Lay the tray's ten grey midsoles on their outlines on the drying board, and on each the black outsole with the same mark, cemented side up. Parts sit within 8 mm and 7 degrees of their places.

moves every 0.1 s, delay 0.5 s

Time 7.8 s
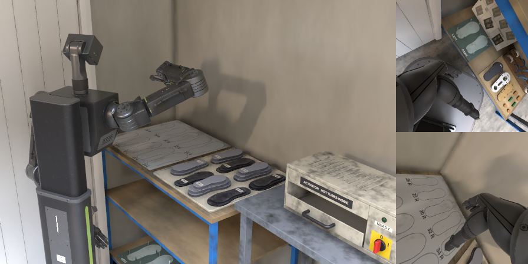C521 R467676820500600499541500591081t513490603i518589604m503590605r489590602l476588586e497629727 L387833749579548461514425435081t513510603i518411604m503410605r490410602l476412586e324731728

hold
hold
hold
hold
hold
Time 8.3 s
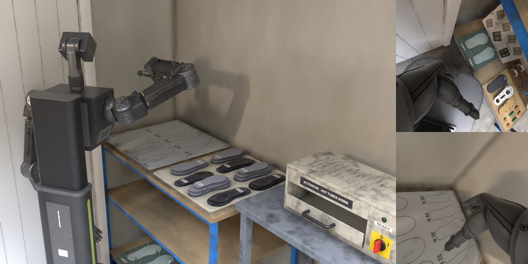C521 R451676838500600499532500595081t513490603i518589604m503590605r489590602l476588586e489629754 L378833760582548469520425437081t513510603i518411604m503410605r490410602l476412586e317731734

hold
hold
Rm500498500
Ri498500500m500483498r500489501l500497502
Ri496500500m500460486r500467495l501480506
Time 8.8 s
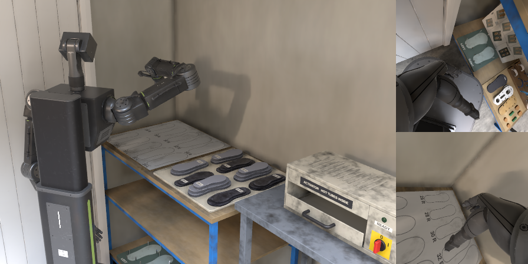C521 R452676838500600500532500595081t513490603i518589604m503590605r489590602l476588586e489629754 L379833760582548469520425437081t513510603i518411604m503410605r490410602l476412586e317731734

Ri496500500m501453466r501449473l505453495
Ri497500500m502468462r502458459l506449470
Rm501487473r502480461l504469461
Rr501495482l501493471
Rr500500496l500500490
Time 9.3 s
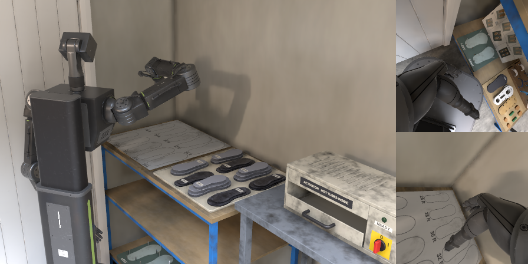C521 R452676838500600500532500595081t513490603i517589604m503578604r489583603l476586587e489629754 L379833760582548469520425437081t513510603i518411604m503410605r490410602l476412586e317731734

Rt500501500i500499500r500500497l500501496
R502501496500499499500t500506501i500494501
R507502492500498498500t500509501i500491501
R515505484500496497500t500508501i500492501
R523508477501495496500t500506500i500495500
